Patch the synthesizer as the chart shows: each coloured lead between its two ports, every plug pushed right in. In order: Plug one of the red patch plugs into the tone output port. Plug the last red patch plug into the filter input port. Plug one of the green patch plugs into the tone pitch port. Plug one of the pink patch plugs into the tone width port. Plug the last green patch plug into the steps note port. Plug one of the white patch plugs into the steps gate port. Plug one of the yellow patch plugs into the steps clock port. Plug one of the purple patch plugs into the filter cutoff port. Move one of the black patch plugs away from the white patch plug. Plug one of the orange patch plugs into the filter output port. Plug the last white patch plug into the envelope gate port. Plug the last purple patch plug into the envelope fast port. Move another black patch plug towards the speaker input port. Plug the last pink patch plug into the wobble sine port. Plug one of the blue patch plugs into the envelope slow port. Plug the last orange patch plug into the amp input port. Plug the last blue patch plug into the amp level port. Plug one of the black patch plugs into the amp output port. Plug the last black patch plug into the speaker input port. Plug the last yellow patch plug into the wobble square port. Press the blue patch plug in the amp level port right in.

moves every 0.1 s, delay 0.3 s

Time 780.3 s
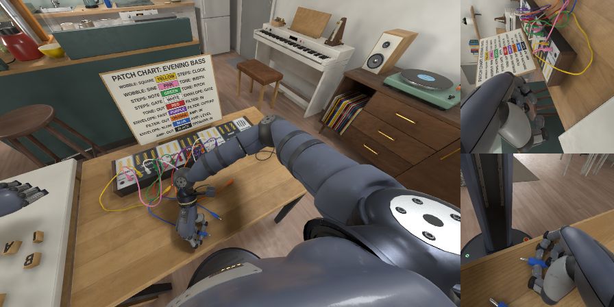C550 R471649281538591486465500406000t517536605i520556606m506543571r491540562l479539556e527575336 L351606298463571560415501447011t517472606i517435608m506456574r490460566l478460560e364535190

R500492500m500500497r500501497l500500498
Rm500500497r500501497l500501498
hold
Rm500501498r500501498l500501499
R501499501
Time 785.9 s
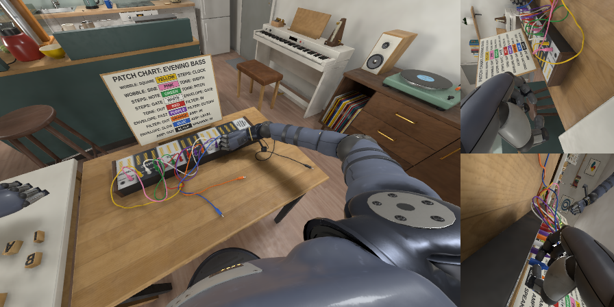C550 R485632379424537554442500418000t517536606i518556608m507545563r490543556l478542551e586584323 L351606298463571560415501447011t517472606i517435608m506456574r490460566l478460560e364535191

R501510503500500500500
R502508502t504516491
R502509501
R502510501
R503510502
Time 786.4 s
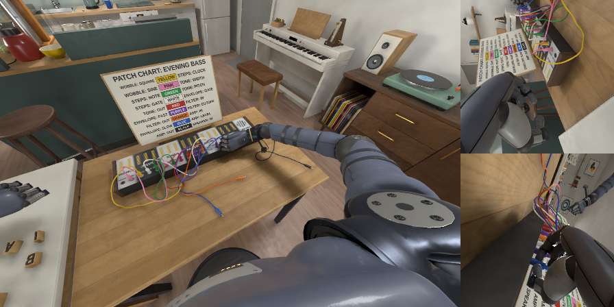C550 R484633379424537553442500418000t517536606i518557608m507545563r490543556l478542551e585585323 L351606298463570560415501447011t517472606i517435608m506456574r490460566l478460560e364535191

Rt503517490
hold
hold
R501505501t502509496i502490495
R499500499t501500500i500499500
Rt500498500i500501500
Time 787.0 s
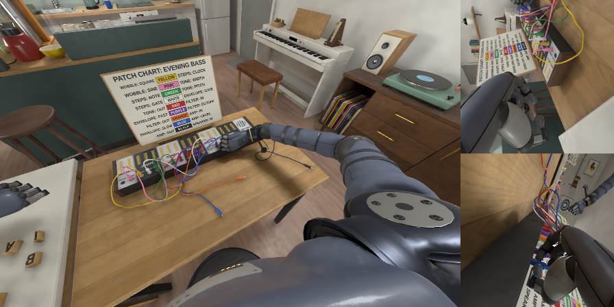C550 R485634379424537554442500418000t516537605i518557608m507545563r490543556l478542551e585585323 L351606298463570560415501447011t517472606i517435608m506456574r490460566l478460560e364535191

R500500500t500497501i500503500
R502499498t500496501i499504500
R505498496t500494499i499508499m500499503r500499502l500499501
R513495491499499499500t500496499i499506499m500499507r500500504l501497503
R519493486498498498500t501498500m500498507r500499504l500499504
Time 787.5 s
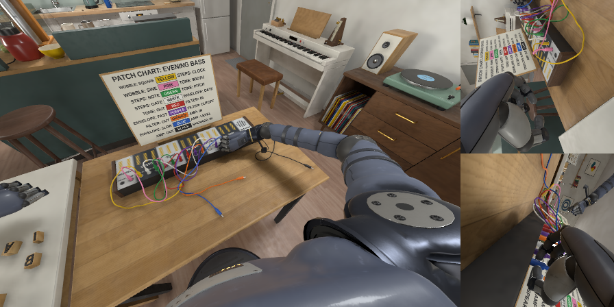C550 R485633378424537554442500418005t516533607i518560609m507545563r490543556l478542551e587584322 L351606298463571560415501447011t517472606i517435608m506456574r490460566l478460560e364535190

R521491483496495493500m500500506r500497504l500499503
R519491482492491487500m500500505r500498504l501499506
R513492484490488482500r500499505
R509495484489486478500
R507498483489485476500i500499500
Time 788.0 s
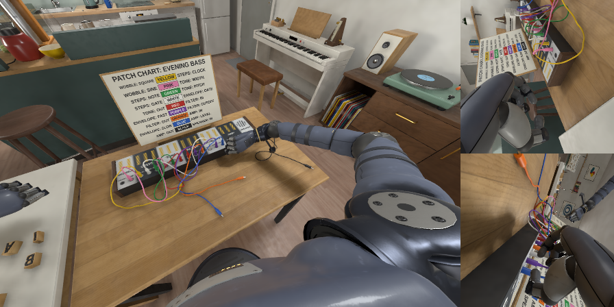C550 R494630370425549545449500414011t517529606i517566608m507544572r490540562l478539556e594576321 L350606298463571560415500447011t517472606i517435608m506456574r490460566l478460560e364535190

R506499482490485475500r500500501
R505500481491485474500
R505502480493485473500
R504504479495485473500
R503506479496485473500e464487518
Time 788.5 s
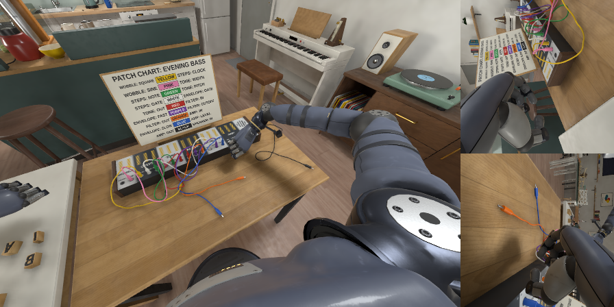C550 R499630359447583514474500403011t517529606i517565608m507543574r490540566l479539559e585565330 L351606298463571560415500447011t517472606i517435608m506456574r490460566l478460560e364535190

R502507480498485473500
R501508481499485473500
R500510482501485473500
R500511484503485473500
R500514485504486474500
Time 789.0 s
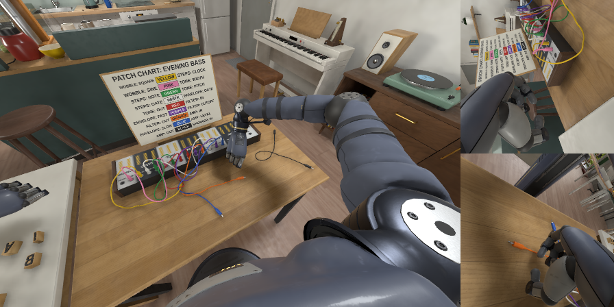C550 R503634347493600500503500400011t517529606i517565608m507543574r490540566l479539559e567560338 L351606298463571560415500447011t517472606i517435608m506456574r490460566l478460560e364535190

R500515488504487477500
R500515491504491483500
R500513494503494490500
R501507497501497496500
R501502499500499499500
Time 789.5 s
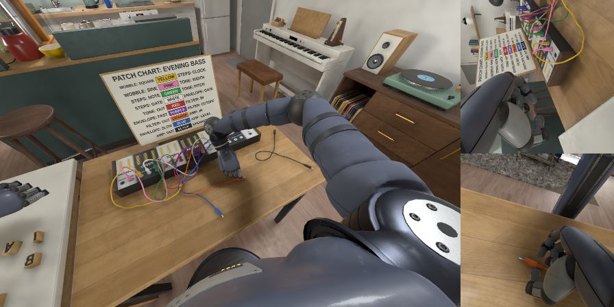C550 R505641340535593510527500404011t517529606i517565608m507543574r490540566l479539559e544562341 L351606298463571560415501447011t517472606i517435608m506456574r490460566l478460560e364535190

hold
hold
R503505497
R506511495
R507515495
R505516496t500504500i500496500
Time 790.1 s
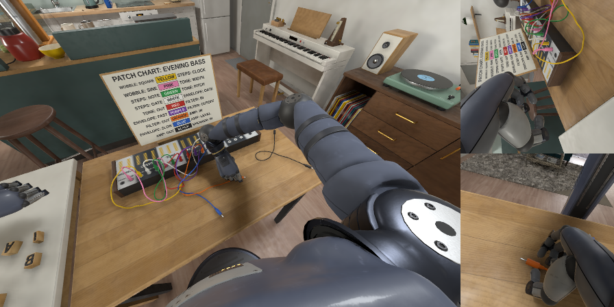C550 R505643340539591512530500405011t517529606i517565608m507543574r490540566l479539559e541563341 L351606298463571560415501447011t517472606i517435608m506456574r490460566l478460560e364535190

R503513497t500505500i500495500
R501510499i501495500
R500505500i501495500
Ri501495500
Rt499502500i500495500
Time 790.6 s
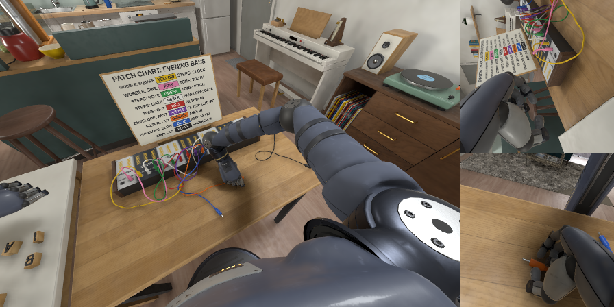C550 R507651337539591512530500404005t517532606i518561608m507543574r490540566l479539559e542567340 L351606298463571560415501447011t517472606i517435608m506456574r490460566l478460560e364535190

Rt500501499i500498499
Rt500508495i501492495m500500498r500500498l500501498
Rt501515492i503487491m500500497r500500497l500500497
R500499500t501516491i503486491m500500497r500500497l501500497
R500494500t502517491i503484491m500500497r500500497l501500497
